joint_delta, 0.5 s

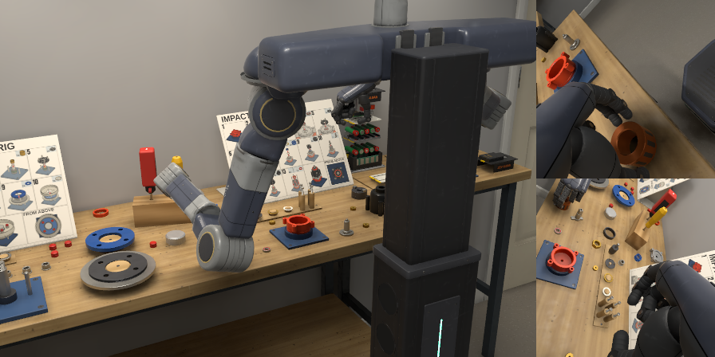R joints 53 70 -64 87 93 -88 -44, 494 -203 275, 0 -1 -100, 28 96 -1, 19, tips 17 23 106, 17 70 108, 6 44 75, -10 40 66, -21 39 59. L joints 70 23 -64 85 57 -103 -98, 366 233 31, 0 0 -100, 15 99 0, 58, tips 15 -10 125, 24 -84 126, 6 -83 125, -10 -40 66, -21 -39 59. Torso joints 669. Base. Camera -915 649 743, 86 -36 -36, -40 -92 -2

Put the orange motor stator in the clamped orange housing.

R500500500500500500500501t500499500i500500500m500500500r500500500l500500500 L500500500500500500500484t500492500i500510500m500508500r500500500l500500500 B500500500
